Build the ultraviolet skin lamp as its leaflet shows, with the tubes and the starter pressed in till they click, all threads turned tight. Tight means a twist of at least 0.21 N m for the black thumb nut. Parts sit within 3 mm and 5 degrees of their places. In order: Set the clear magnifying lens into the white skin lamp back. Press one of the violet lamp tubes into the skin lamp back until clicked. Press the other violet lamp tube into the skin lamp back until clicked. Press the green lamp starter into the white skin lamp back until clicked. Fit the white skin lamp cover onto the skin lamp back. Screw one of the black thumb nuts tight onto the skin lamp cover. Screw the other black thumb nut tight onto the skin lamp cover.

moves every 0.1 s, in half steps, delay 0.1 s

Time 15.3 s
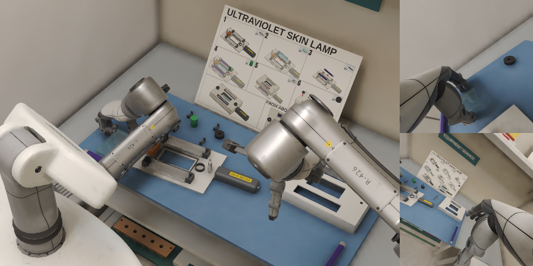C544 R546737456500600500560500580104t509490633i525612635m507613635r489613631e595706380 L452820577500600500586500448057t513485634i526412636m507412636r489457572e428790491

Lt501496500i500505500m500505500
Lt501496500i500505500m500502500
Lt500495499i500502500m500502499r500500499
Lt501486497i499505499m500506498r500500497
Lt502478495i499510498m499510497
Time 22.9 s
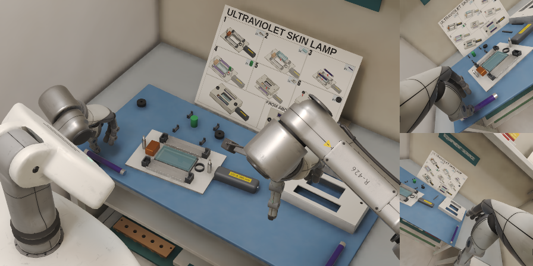C544 R546737456500600500560500580104t509490633i525612635m507613635r489613631e595706380 L444807555501600501443501418022t515469633i525431635m507430635r489457571e372794479

Lr500500501
Li500499500
hold
hold
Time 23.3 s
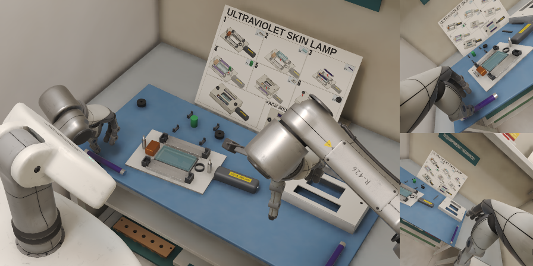C544 R546737456500600500560500580104t509490633i525612635m507613635r489613631e595706380 L444807555500600500443501418027t515471634i526428635m507428635r489456571e372794479

L500498497
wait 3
L496522496499498501500
L496548496
L497556494
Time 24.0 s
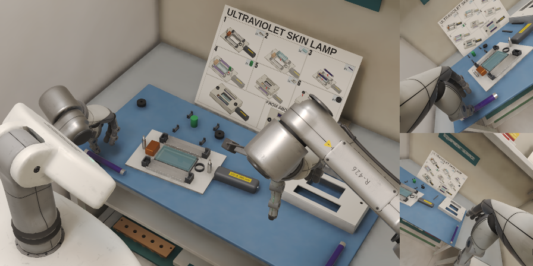C544 R546737456500600500560500580104t509490633i525612635m507613635r489613631e595706380 L444808554500600500443500418027t515471634i526428635m507428635r489456571e372795479

L499546496
L499534499
L499526499t500499500i500502500m500502500
L499516499t501496500i500505500m500505500
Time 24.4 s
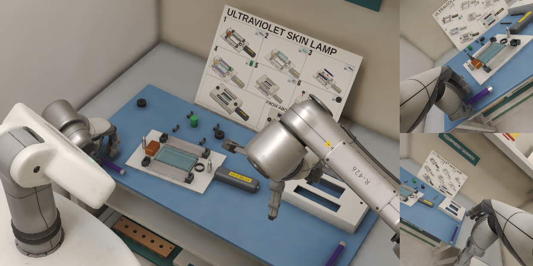C544 R546737456500600500560500580104t509490633i525612635m507613635r489613631e595706380 L444818554500600500444499417027t515471634i526428635m507428635r489456571e372797474

L500508497
L500502497t501496500i500505500m500505500
Lt500497500i500505500m500505500
Lt500497500i500505500m500505500
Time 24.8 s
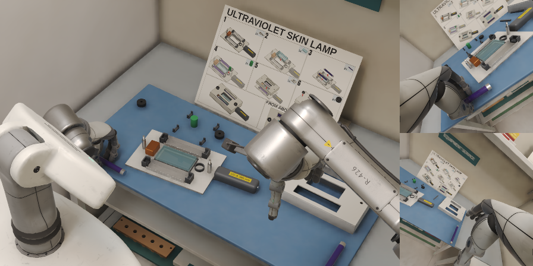C544 R546737456500600500560500580104t509490633i525612635m507613635r489613631e595706380 L444821554500600500444500417018t516467634i526433635m507433635r489456571e372798473

Lt500497501i500505500m500505500
Lt500501500i500506500m500500499
L499500499t500493498i499503499m500503498r500500499
L499494499t502484495i498505497m500506497r500500497
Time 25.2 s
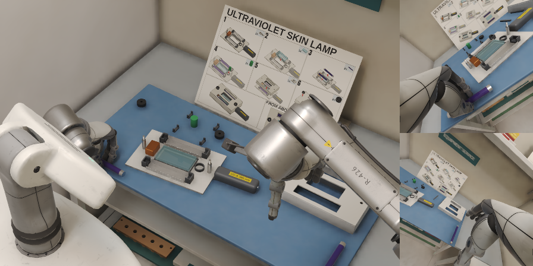C544 R546737456500600500560500580104t509490633i525612635m507613635r489613631e595706380 L444821554500600500444500417012t516466635i526438636m507437636r489456571e372798473

L503466497499498499500t502478492i498508496m499509496
L514432497t502480493i498509496r500500497
L538410493497494497500t500490496i499506498m500506498r500500497
L566408489497490494500t500493497i499506498r500500497
